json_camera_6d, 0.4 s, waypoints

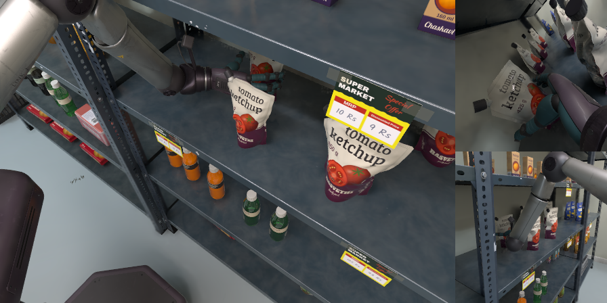R 86 -220 859, 73 -48 50, 68 57 -46, 96, tips 15 -22 118, 22 113 121, 4 113 122, -13 113 118, -28 110 98. Camera 1583, -5 -60 -80
{"arm": {"position": [0.086, -0.220, 0.859], "rotation": [0.063, -0.673, -0.737, 0.685, 0.566, -0.459], "gripper": 0.096, "thumb": [0.015, -0.022, 0.118], "index": [0.022, 0.113, 0.121], "middle": [0.004, 0.113, 0.122], "ring": [-0.013, 0.113, 0.118], "little": [-0.028, 0.110, 0.098]}}

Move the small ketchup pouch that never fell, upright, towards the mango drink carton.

{"arm": {"position": [0.086, -0.220, 0.859], "rotation": [0.063, -0.673, -0.737, 0.685, 0.566, -0.458], "gripper": 0.091, "thumb": [0.015, -0.011, 0.123], "index": [0.021, 0.092, 0.125], "middle": [0.004, 0.092, 0.125], "ring": [-0.013, 0.093, 0.121], "little": [-0.028, 0.096, 0.107]}}
